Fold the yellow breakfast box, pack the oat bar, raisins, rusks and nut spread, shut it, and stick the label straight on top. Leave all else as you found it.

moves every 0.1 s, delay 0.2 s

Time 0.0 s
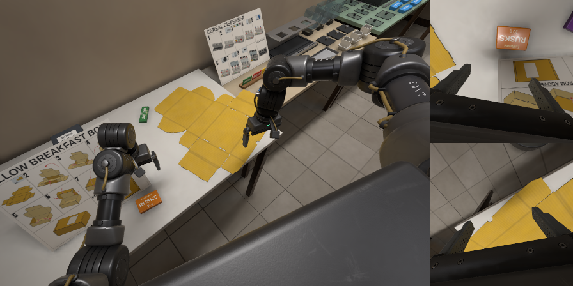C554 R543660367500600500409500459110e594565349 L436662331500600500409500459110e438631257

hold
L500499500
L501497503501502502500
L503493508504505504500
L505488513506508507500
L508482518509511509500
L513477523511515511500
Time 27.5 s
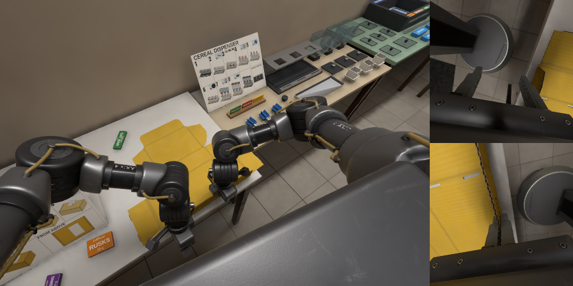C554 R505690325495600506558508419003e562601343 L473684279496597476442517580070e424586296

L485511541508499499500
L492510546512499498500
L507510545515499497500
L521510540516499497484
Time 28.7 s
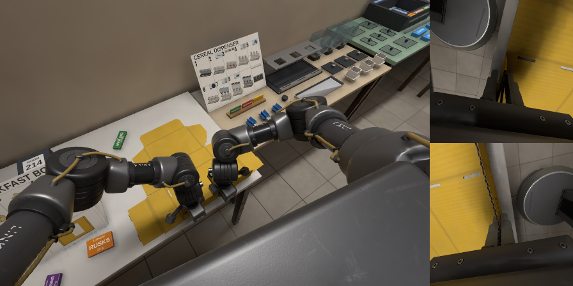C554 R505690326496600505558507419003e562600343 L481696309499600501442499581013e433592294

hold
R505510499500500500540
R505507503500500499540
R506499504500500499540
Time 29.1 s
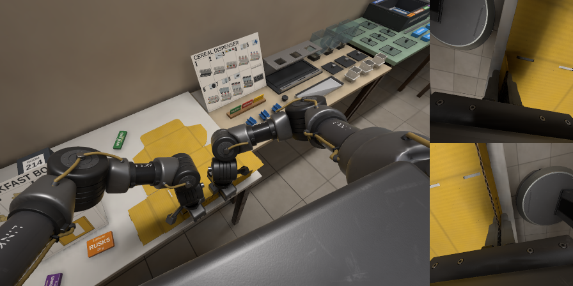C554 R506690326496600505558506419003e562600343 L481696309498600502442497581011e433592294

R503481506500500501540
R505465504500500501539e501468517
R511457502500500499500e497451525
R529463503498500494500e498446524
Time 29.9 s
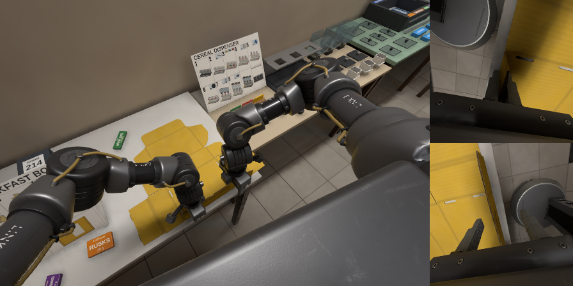C554 R521675328506600502559498419070e564580352 L481696309500600500442500581010e433592294

R547516503497500489500e511499499
R530534502498499493500e509522492
R512547503
R494541513
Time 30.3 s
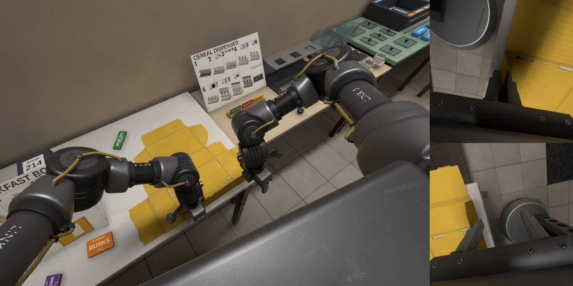C554 R541678330522597497557484420070e569574353 L481696309500600500442499581010e433592294

R480526524501501502500
R468514527502501507500
R460510522502501512500
R456510510503501516500
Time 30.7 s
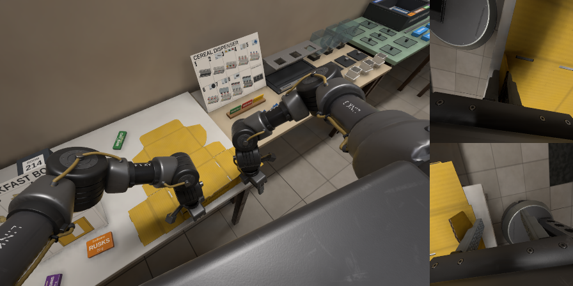C554 R538692336522597496557484420070e567584350 L481696309499600500441499581010e432592294

R455510497503501516485
R464507485502500511500
R472502481501500505460
R479500482500500502460e483505499 L500500500
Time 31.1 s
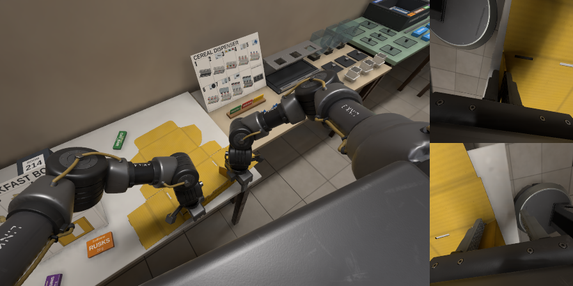C554 R521696338503600500558498418062e567587349 L480696309500600500441500581011e432592293

R483500488500500500468
R490500494
hold
R498500498
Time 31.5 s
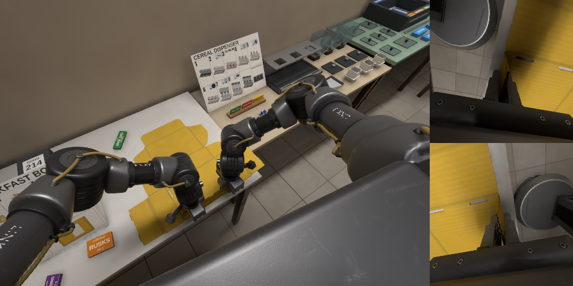C554 R514696333500600500558500418010e561590348 L481696309500600500442500581010e433592294

hold
hold
R498500498500500500524 L502500501500500500524
hold
hold
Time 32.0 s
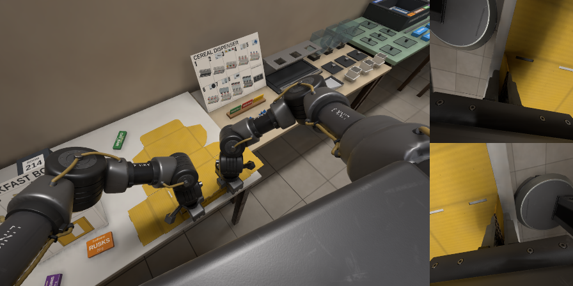C554 R513696332500600500558500418010e560590348 L480696309500600500442500581010e432592294

hold
hold
hold
R506500503500500500540 L496500496500500500540
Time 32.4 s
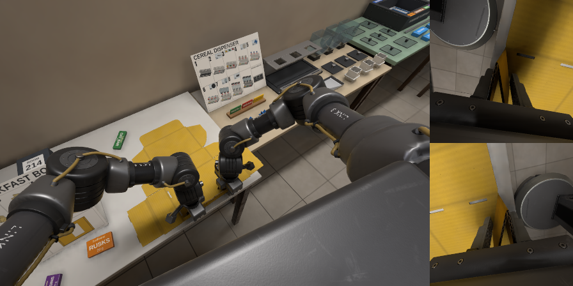C554 R513696332500600500558500418034e560590348 L481696309500600500442500581034e433592294

R514499508500500500540 L489499490500500500540
R521498513500500500540 L480498484500500500540
R525497516499500500528 L475497482500500500528
R530496523499497500472 L468496480500503500470
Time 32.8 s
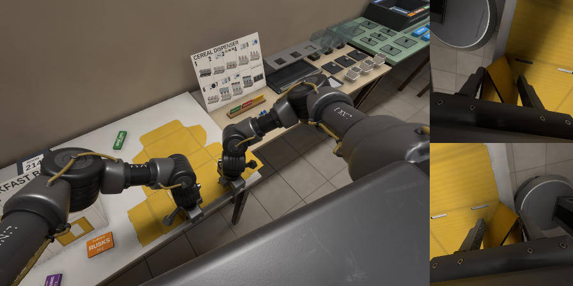C554 R516696334500600501558500418070e562589348 L478696307500600500442500581069e430592293

R535494531500492500500 L459495478500508500500
R533494537501481501500e527480504 L454495481501519500500e455486494
R524496537501467502500e515479505 L456497489501533499500
R516498536500457502500 L460498497502543499500e464486492
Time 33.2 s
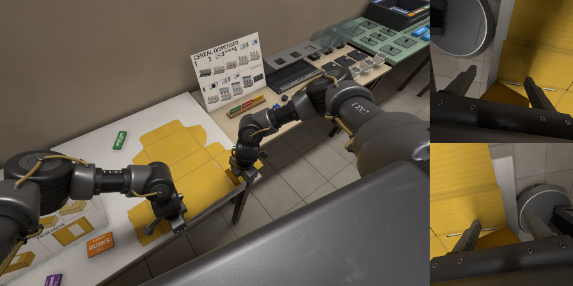C554 R529694344500600500564500423072e573585349 L464694298499600501448499585082e416591291

R512499535500452502500e503488503 L463499500502548499500e462496484
R510499534500451503500e503494501 L465500501502549500500e464498483
R510499533501450503500e504498500 L466500501502549500500e467496483
R510499531501452503500e499498501 L467499502503548500500e468496482
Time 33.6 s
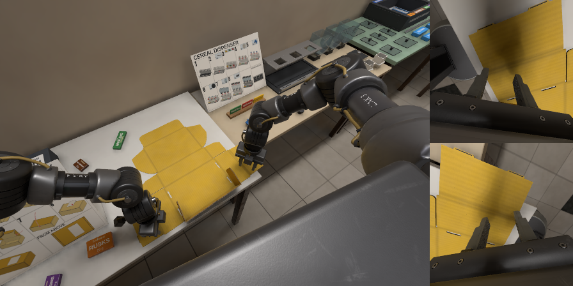C554 R535694359497600499596503472047e577578351 L448693297502600503505497600046e400586287

R510500530501454502500e497500501 L468499502502546500500e470494482
R509499526501460502500e494499502 L472499501502540500500e476494485
R506499520501468501500e492498502 L478500501502532499500e481497487
R504499514501479501500 L486500500501521500500e488499491
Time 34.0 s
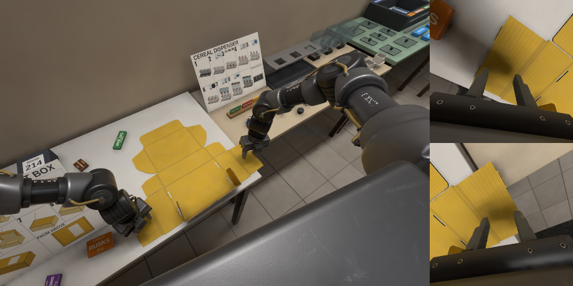C554 R539693372494600497593506536047e577577351 L435693297504600504564494577046e387584280

R502500507500490501500 L494500500500510500500
L498499500500503500500
L500500500
hold
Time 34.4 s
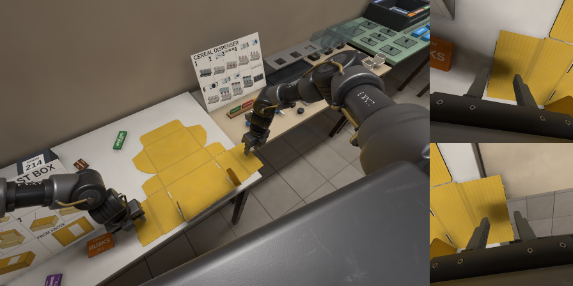C554 R541693376494600496581507558047e575576352 L430693297506600504581493558046e382583277

hold
hold
R500506498 L500506499
R500512497 L500512498
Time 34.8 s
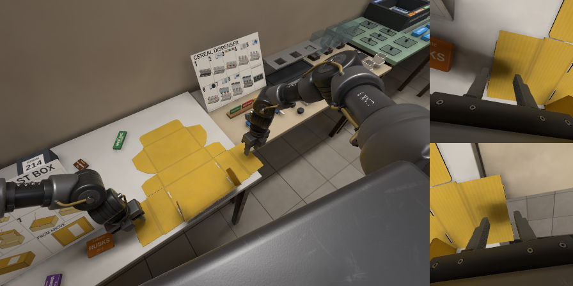C554 R541693376494600496581508558047e575576352 L430693297506600504581493558046e382583276

R500516497 L500516497
R499514497 L500514499
R496509496 L503509501
R493504495 L506504504
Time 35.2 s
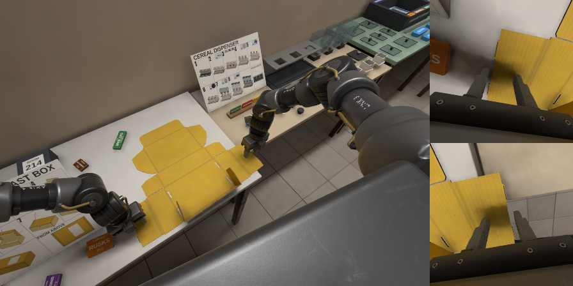C554 R541698375494600495581508558047e574579351 L430698297506600504581493558046e383586276

R491501494 L510502506
R491501494 L512501508
R494501496 L510501507
R494500497
